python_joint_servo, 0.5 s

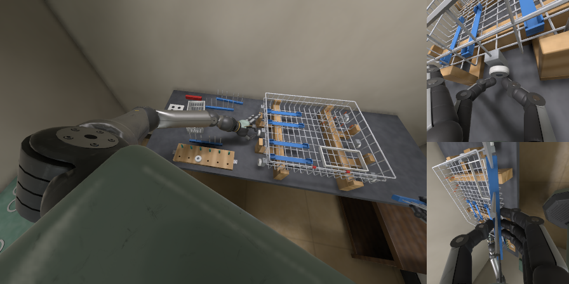R joints 97 98 -97 109 -55 20 -94, 489 -446 289, 46 46 -76, -78 -20 -60, 9, tips 0 -15 145, 23 12 146, 0 12 147, -23 11 146. L joints 42 41 -72 83 -15 -7 108, 659 96 53, 58 -57 -57, -80 -32 -50, 8, tips 0 15 144, 23 -100 131, 0 -10 146, -23 -99 132. Torso joints 850. Base. Camera 112 35 733, 45 29 -85, 54 -84 0
right.servo_j([1.687, 1.713, -1.685, 1.903, -0.959, 0.357, -1.638])
right.gripper.move(0.009)
right.move_thumb(0.000, -0.015, 0.145)
right.move_index(0.023, 0.012, 0.146)
right.move_middle(0.000, 0.012, 0.147)
right.move_ring(-0.023, 0.011, 0.146)
left.servo_j([0.737, 0.709, -1.256, 1.449, -0.257, -0.130, 1.893])
left.gripper.move(0.008)
left.move_thumb(0.000, 0.015, 0.144)
left.move_index(0.023, -0.100, 0.131)
left.move_middle(0.000, -0.010, 0.146)
left.move_ring(-0.023, -0.099, 0.132)
torso.move(0.850)
base.move(0.000, 0.000, 0.000)

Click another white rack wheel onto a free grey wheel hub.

right.servo_j([1.686, 1.709, -1.687, 1.895, -0.958, 0.360, -1.640])
right.gripper.move(0.000)
right.move_thumb(0.000, -0.003, 0.140)
right.move_index(0.023, 0.006, 0.144)
right.move_middle(0.000, 0.005, 0.144)
right.move_ring(-0.023, 0.005, 0.144)
left.servo_j([0.749, 0.661, -1.255, 1.414, -0.266, -0.146, 1.889])
left.gripper.move(0.011)
left.move_thumb(0.000, 0.015, 0.145)
left.move_index(0.023, -0.103, 0.129)
left.move_middle(0.000, -0.013, 0.146)
left.move_ring(-0.023, -0.100, 0.131)
base.move(0.000, 0.000, 0.002)
